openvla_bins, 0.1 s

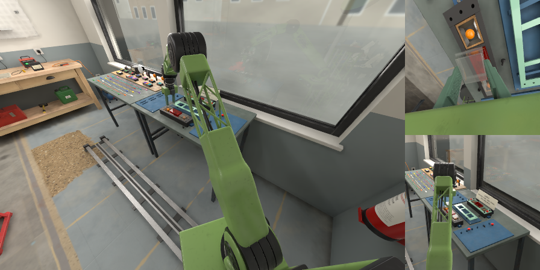R -252 -245 1067, -10 77 63, 72 -38 58, 46. Base. Head -16 42. Camera 1474, 0 -74 -67

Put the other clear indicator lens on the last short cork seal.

119 126 138 130 121 124 90 128 128 128 128 128
